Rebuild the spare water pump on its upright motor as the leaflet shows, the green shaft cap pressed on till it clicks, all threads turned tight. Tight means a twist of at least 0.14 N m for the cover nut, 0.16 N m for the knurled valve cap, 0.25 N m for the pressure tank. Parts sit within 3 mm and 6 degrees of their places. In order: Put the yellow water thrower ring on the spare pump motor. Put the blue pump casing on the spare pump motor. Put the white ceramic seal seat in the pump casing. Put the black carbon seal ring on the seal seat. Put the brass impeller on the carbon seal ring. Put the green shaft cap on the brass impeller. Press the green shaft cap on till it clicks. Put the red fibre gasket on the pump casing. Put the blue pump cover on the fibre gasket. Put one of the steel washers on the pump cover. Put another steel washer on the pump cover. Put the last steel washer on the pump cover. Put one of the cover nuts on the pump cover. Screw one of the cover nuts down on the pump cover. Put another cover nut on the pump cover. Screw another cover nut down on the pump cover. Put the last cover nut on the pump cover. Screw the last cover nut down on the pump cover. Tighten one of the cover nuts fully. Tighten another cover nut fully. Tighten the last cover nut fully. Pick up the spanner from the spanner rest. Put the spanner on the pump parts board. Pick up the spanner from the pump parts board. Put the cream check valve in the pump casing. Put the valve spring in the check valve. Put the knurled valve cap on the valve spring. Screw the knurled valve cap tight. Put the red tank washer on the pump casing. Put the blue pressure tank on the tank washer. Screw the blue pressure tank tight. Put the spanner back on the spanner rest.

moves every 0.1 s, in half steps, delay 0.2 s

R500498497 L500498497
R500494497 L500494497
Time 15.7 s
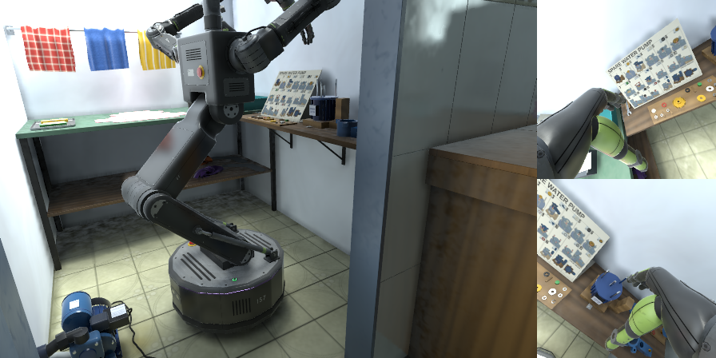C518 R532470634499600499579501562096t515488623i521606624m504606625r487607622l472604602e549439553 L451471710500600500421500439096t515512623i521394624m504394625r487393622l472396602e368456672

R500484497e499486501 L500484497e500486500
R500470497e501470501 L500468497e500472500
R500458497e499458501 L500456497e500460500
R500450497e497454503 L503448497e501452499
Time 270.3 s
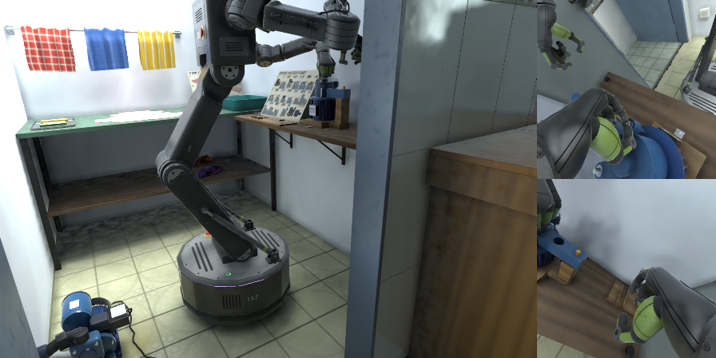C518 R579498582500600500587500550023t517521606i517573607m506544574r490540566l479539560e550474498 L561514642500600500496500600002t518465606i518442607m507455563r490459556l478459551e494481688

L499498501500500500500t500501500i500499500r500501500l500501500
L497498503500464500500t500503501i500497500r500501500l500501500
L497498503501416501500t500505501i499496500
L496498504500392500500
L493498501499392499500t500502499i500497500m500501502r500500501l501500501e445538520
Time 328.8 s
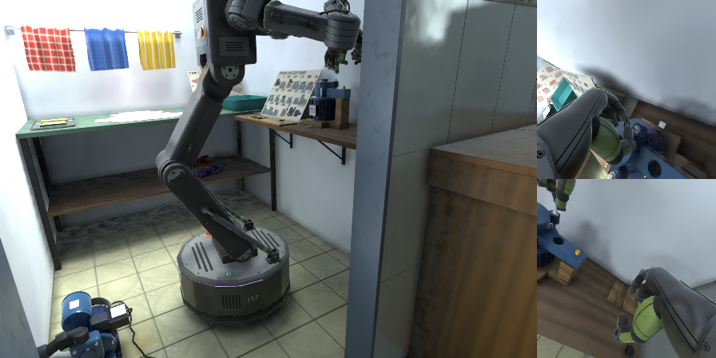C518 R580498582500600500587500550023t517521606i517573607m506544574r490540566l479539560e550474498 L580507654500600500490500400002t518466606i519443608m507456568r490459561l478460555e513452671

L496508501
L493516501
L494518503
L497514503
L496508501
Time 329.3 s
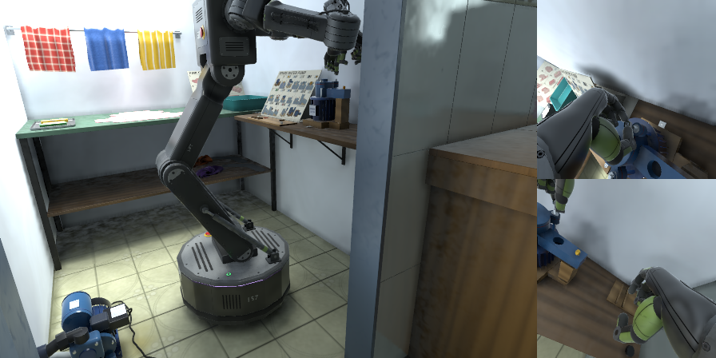C518 R580498582500600500587500550023t517521606i517573607m506544574r490540566l479539560e550474498 L579509654500600500490500400002t518466606i519443608m507456568r490459561l478460555e513454671

hold
hold
hold
hold
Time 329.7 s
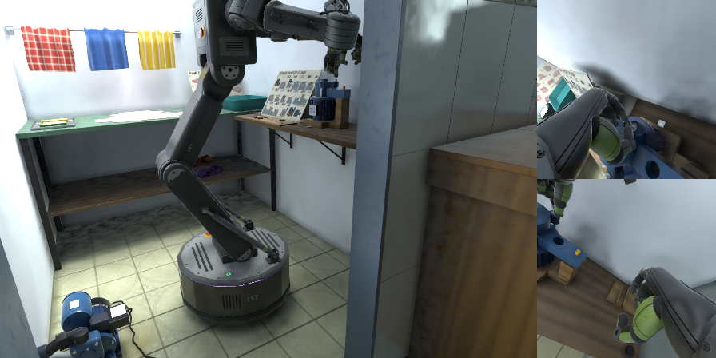C518 R580498582500600500587500550023t517521606i517573607m506544574r490540566l479539560e550474498 L579511654500600500490500400002t518466606i519443608m507456568r490459561l478460555e513455671

hold
L497498503
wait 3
L497502500
L499506499
L499510499
L497512500
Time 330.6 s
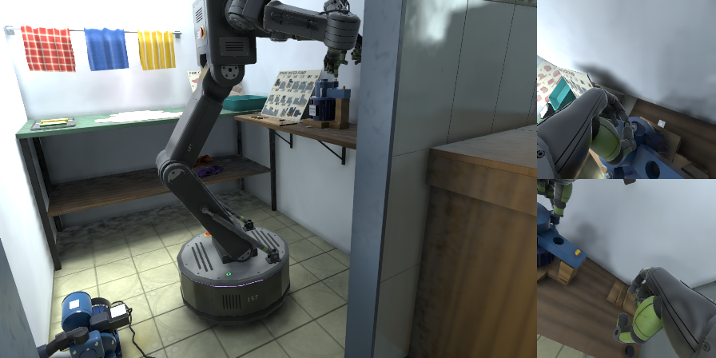C518 R580498582500600500587500550023t517521606i517573607m506544574r490540566l479539560e550474498 L579512654500600500490500400002t518466606i519443608m507456568r490459561l478460555e513455671

hold
hold
L497500503
hold
L497500503500504500500
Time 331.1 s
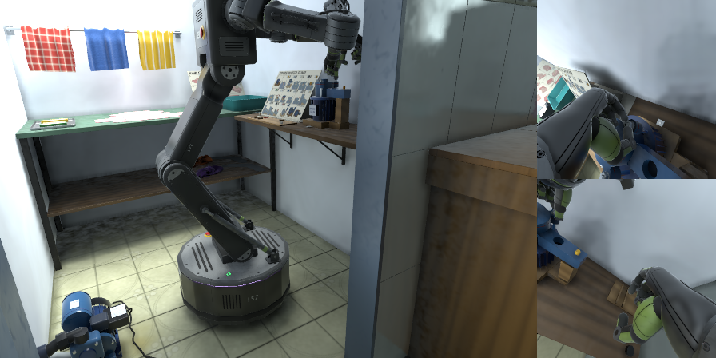C518 R579498582500600500587500550023t517521606i517573607m506544574r490540566l479539560e550474498 L579513654500600500490500400002t518466606i519443608m507456568r490459561l478460555e513456671

L497502503500534500500i500504498m500500499r500499499l500500499
L499502501500566500500e473486551
Re500500500 L499502501500582500500m500500498r500499498
L497504500500580500500
L497502500500550500500
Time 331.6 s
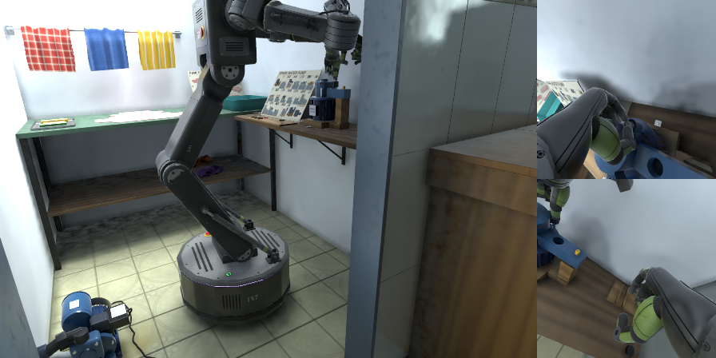C518 R579498582500600500587500550023t517521606i517573607m506544574r490540566l479539560e550475499 L580514654500600500460500409002t518466606i518442608m507456568r490458560l478460554e508454680

L496504498500520500500
hold
hold
L497502500499534501500
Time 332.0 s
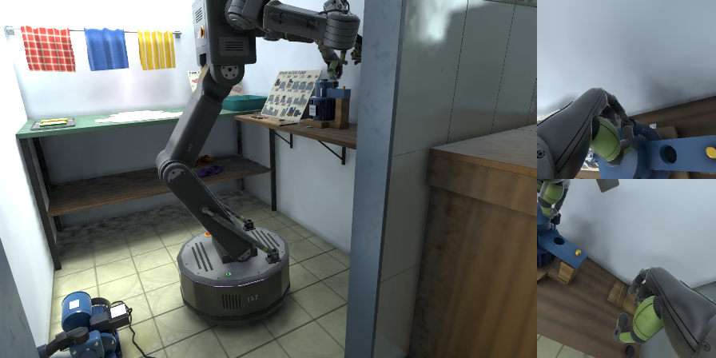C518 R579498582500600500587500550023t517521606i517573607m506544574r490540566l479539560e550474498 L580514654501600500434501425002t518466606i518442608m507456566r490458559l478460554e504453685

L499502501499570501500
L497502503500586500500
L494502503500580500500
L496500501500550500500
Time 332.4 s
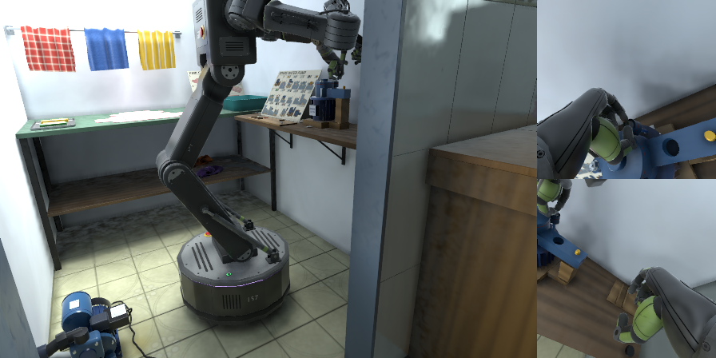C518 R580498582500600500587500550023t517521606i517573607m506544574r490540566l479539560e550474498 L580514654500600500414500450002t518466606i518442608m507456566r490458559l478460554e498453692

L496500501500520500500
hold
hold
L494502500500502500500t499499500i501504498
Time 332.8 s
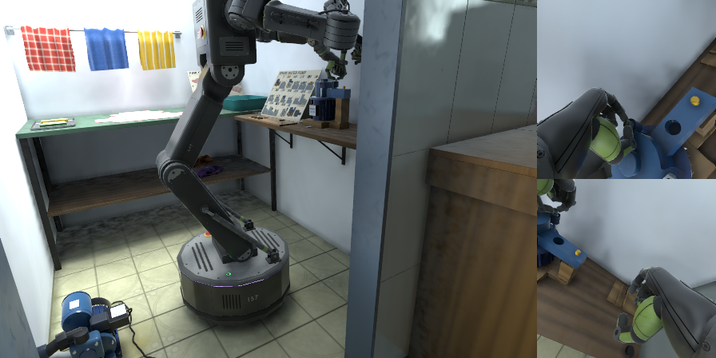C518 R580498582500600500587500550023t517521606i517573607m506544574r490540566l479539560e550474498 L580514654500600500402500478002t518466606i518442608m507456566r490458559l478460554e494453695

L496500498500496500500i500501499
L494502500499454501500t500501500i500499500e525496477
L494502500500410500500t500504500i499497500
L496500498501386499500t500505500i499496500
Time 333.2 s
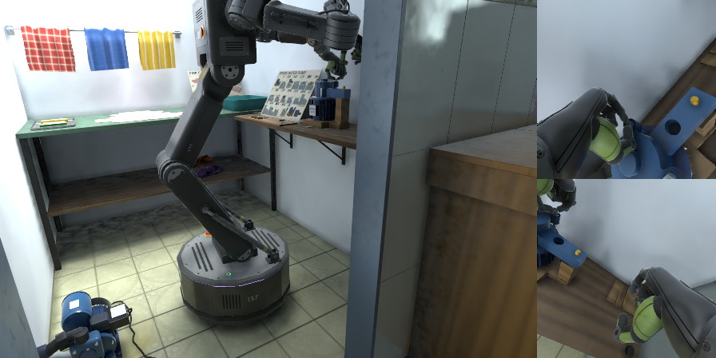C518 R579498582500600500587500550023t517521606i517573607m506544574r490540566l479539560e550474498 L580514654499600500406499466002t518466606i518441607m507456566r490458559l478460554e496453694

L497498497501380499500e567508416
L496498496500380500500t500501500i499497500m500500502r500501502l500500501
L497494497501382499500t500495500i501504500m499500508r500502507l501501506
L496496496501390501500t500495500
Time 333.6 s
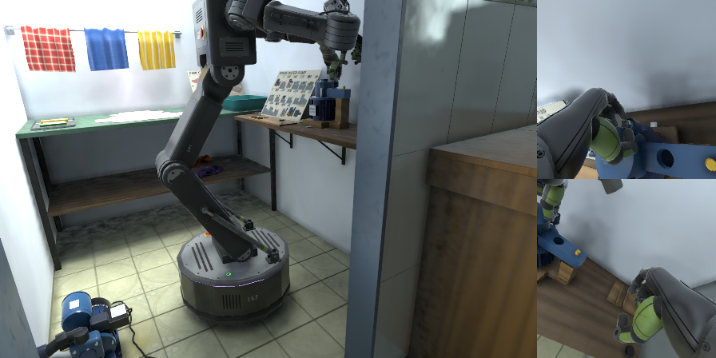C518 R580498582500600500587500550023t517521606i517573607m506544574r490540566l479539560e550475498 L580514654500600499463500407009t518471606i518437608m507456567r490458559l478460554e509455678

L495498497501398501500
L493498498501424501500t500501500i500500499l500500501
L494498500500462500500t500498499i500502499m500500499r500500499l500500499
L496498501500512500500t501495497i501505497m500500497r500500497l500500497e498490507
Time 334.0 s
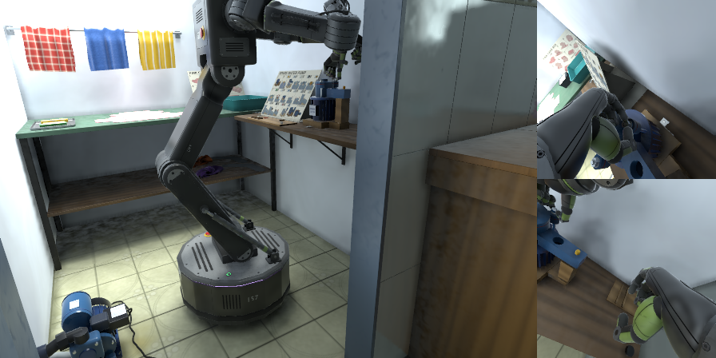C518 R580498582500600500587500550023t517521606i517573607m506544574r490540566l479539560e550475498 L580514653500600500534500406004t517468606i519440608m506456574r490460566l479461560e518459658

L496498504500558500500
L497496505500586500500t500498499i500503499m500500497r500500497l501500497
L498496504500602500500t500497500i500503499m500500497r500500497l501499497
L498498504499612499500t500496499i500503499m500500497e452478594
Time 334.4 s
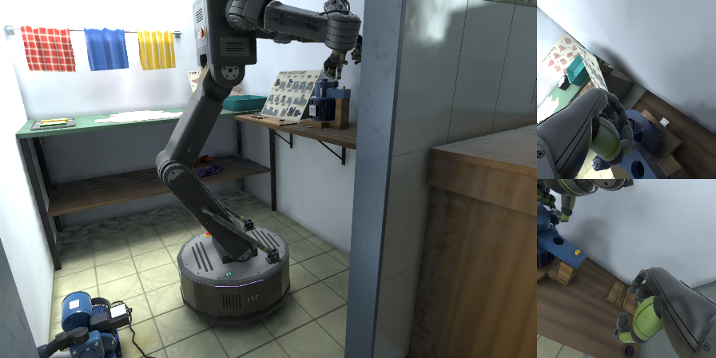C518 R579498582500600500587500550023t517521606i517573607m506544574r490540566l479539560e550474498 L580514653499600500502500400002t518466605i519442607m506456571r490460563l479461557e514457668

Re499502499 L498498504499616499500i501504498m500500497r500500497l500500498
L497498503500618500500t500495498i501505498m500500497r500500497l500500498
L499496501500620500500t500494498i501506498m500500497l500500498
L499498501499612499500t500496498i501505498
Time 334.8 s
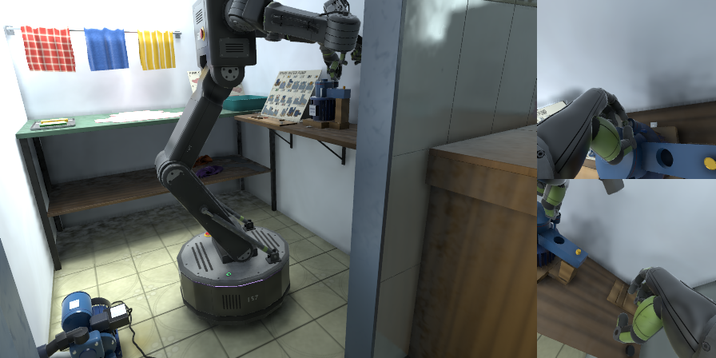C518 R580497582500600500587500550023t517521606i517573607m506544574r490540566l479539560e550474498 L580514654500600501427500432002t519466606i519442607m506456567r491460559l479460554e503452686

L499496501499572499500t500499499i500502499m500500501r500500501l500500501
L497496500499522499500t500502500i500499500m500500502
L497498500497458500500t500504500i500497500
L496500498500408500500t500505501i500496499e549502450
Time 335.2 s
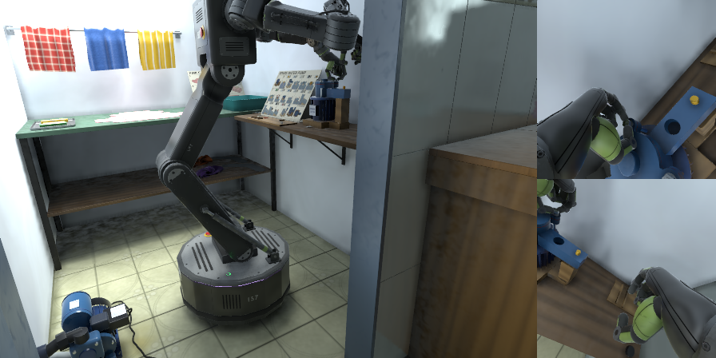C518 R579498582500600500587500550023t517521606i517573607m506544574r490540566l479539560e550475498 L580514654500600501402500478002t519466606i519441608m506456567r491460559l479460554e495453695

L497500497500386500500t500503500
L499496499501382499500e570508413
L497498497501380499500i499499501m500500502r500500502l500500502
L497496497501380499500t499495501i500504501m500501507r499500507l500501506
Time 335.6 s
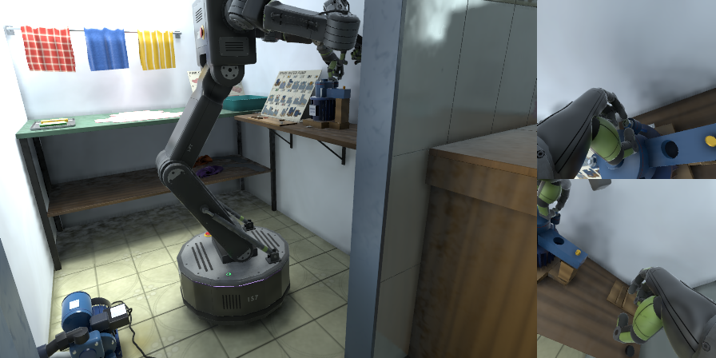C518 R579498582500600500587500550023t517521606i517573607m506544574r490540566l479539560e550475498 L579515654500600499443499418009t519470606i519437607m506456567r491460560l479460554e506454683

L496498498501388501500i500504501
L496498498501396501500i500505500e544514393
L494498500501424501500t500501499i500500499r500499501
L496496501500464500500t500498498i500502498m500499499r500499498l501500498
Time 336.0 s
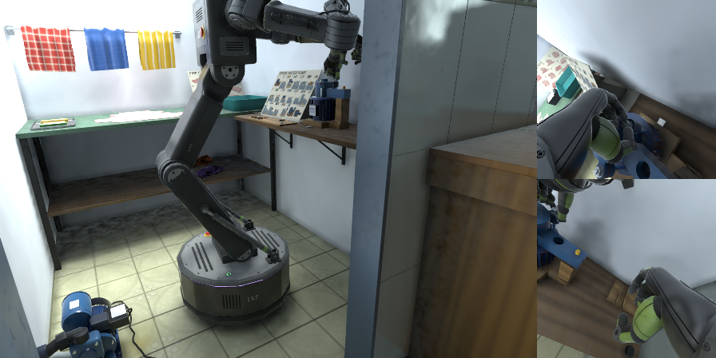C518 R580498582500600500587500550023t517521606i517573607m506544574r490540566l479539560e550475498 L580515653500600500522500403003t517467607i518440608m506457574r490460566l478461560e516458662

L496498501500512500500t501495496i501505496m500500497r500500497
L497498503500558500500t501493497i501506497r500500497l501500497
L496496504500586500500i501507497m500500497r500500497l501500497
L496496504499600499500t500494498m500500497r500500497e461480588
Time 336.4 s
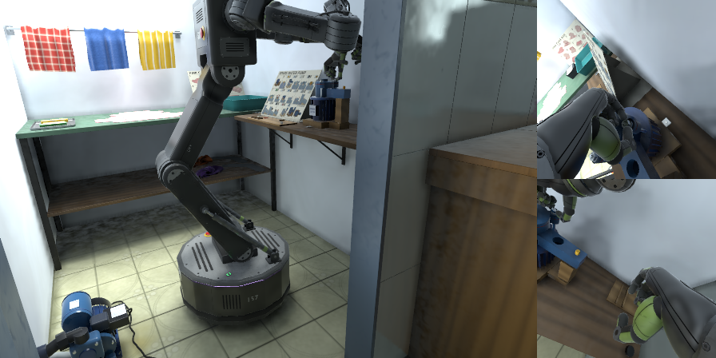C518 R580498582500600500587500550023t517521606i517573607m506544574r490540566l479539560e550475499 L580515653499600500519500402002t518466605i518441606m506457572r490460564l479461558e516458663

L498498504499612499500t500493498i501506498m500500497r500500497l501500497
L498498504500618500500t500493497i501506498m500500497r500500497e444478593
L498498504500618500500i501507497m500500497l500500498
L499498501499618501500m500500497r500499497l500500498e435492577
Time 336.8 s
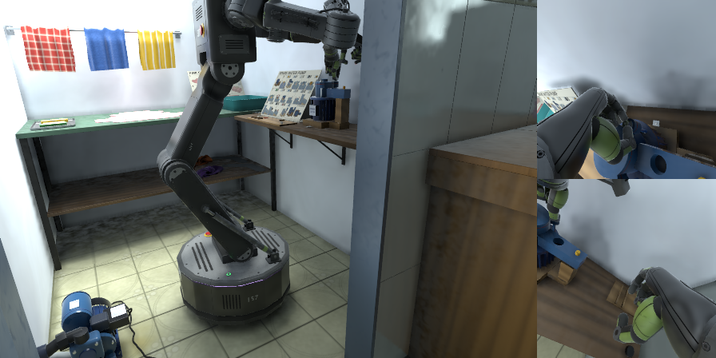C518 R580498582500600500587500550023t517521606i517573607m506544574r490540566l479539560e550474498 L580514654500600500443500418001t518466606i519443607m506457568r490460560l479461554e506454682

L499496501497610500500
L499496501499570499500i501506497m500500497l500499498
L497498500500528497500t500495498m500499498r500499499
L497498500499506499500i501505497
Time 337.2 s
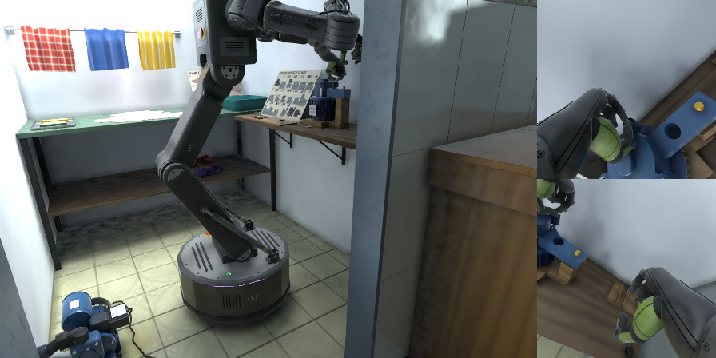C518 R580498582500600500587500550023t517521606i517573607m506544574r490540566l479539560e550475498 L580514654499600501403500476001t518465606i518442608m506457565r490459558l479461552e495453695

L497498500t499496498m500499499r500499499l500499499
Li501505498m500499499r499499499
Lt500497499i501504499
Lt500499500i500501500r500500501
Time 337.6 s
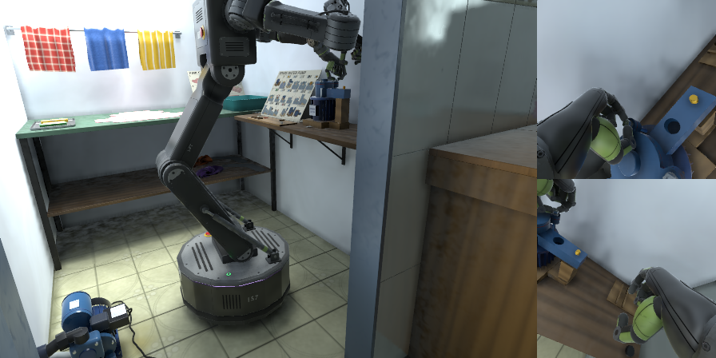C518 R580498582500600500587500550023t517521606i517573607m506544574r490540566l479539560e550475498 L580514654500600500402500479001t518465606i518442608m506455563r490458556l478459551e494453695

L497498500500494500500t501501500i500499500m500501501l500501501
L494498500500454500500t500504501i499497499
L494498500500410500500t500505501i499496499e551498452
L497498497500388500500t500504500
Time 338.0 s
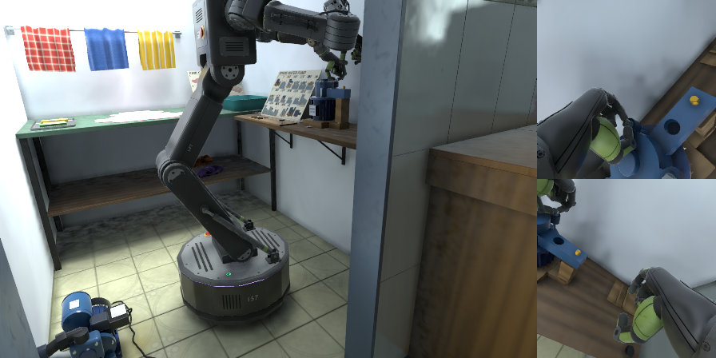C518 R579498582500600500587500550023t517521606i517573607m506544574r490540566l479539560e550475498 L579514654500600500406500466004t518467606i518440608m506456563r490458557l478460552e496454694

L499496499501382499500t500501499i500498500
L497498497503380500500t500500499m500500505r500500502l501501502e566516403
L497498497503382500500t499495500i500504501m500500511r500501509l501501508
L497498497501388501500
